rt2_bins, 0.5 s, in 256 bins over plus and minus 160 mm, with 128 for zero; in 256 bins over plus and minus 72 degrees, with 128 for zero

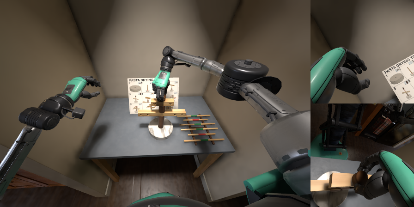R 522 -180 315, 1 -2 -100, -75 67 -2, 28, tips 15 26 124, 24 68 125, 6 68 125, -10 40 65, -21 40 58. L 547 134 402, 68 -39 -63, -61 19 -77, 20, tips 15 -30 125, 21 -64 125, 4 -64 125, -12 -65 122, -28 -67 109. Base. Head -15 40. Camera 93 -21 672, 72 -19 -67, -25 -97 1

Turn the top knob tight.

0 128 128 128 129 127 62 223 128 133 126 127 124 127 128 125 127 128 128 125 128 128 126 128 128 128 128 128 128 202 128 128 128 128 128 128 128 128 128 128 128 128 128 128 128 128 128 128 128 128
